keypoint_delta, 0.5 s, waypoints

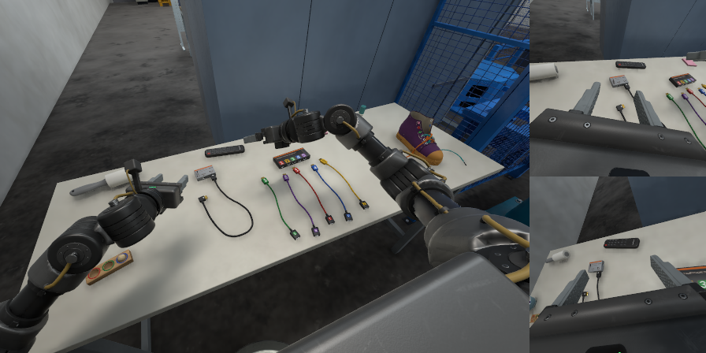R -13 441 609, -63 56 54, 75 28 60, 110. L -257 438 412, 1 41 91, 100 4 -2, 60. Camera 619, 0 72 69, 100 0 0

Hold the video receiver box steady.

R265519533561593494596544456 L630551604397497510436502459
